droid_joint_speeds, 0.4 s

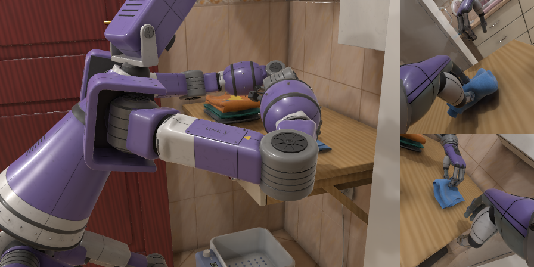R joints 115 49 -70 121 62 -66 39, 539 -63 881, 13 10 -99, 81 57 17, 43, tips 15 18 124, 21 76 125, 4 76 125, -13 76 122. L joints 111 37 -65 60 122 -75 -70, 634 130 833, 3 -30 -95, -8 95 -30, 8, tips 18 -39 122, 21 -62 125, 4 -62 125, -13 -58 122. Torso joints 257. Base. Camera 19 -978 1268, 25 91 -33, 96 -28 -5

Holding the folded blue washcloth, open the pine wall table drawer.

[0.00, 0.00, 0.00, 0.00, 0.00, 0.00, 0.00, 0.55, 0.000, 0.000, 0.000, 0.000, 0.000, 0.000, 0.000, 0.000, 0.000, 0.000, 0.000, 0.000, 0.01, 0.01, 0.06, 0.00, 0.05, -0.03, 0.02, 1.00, 0.000, 0.000, 0.000, 0.000, 0.000, 0.000, 0.000, 0.003, 0.001, 0.000, 0.000, 0.000, 0.000, 0.000, 0.000, 0.000]
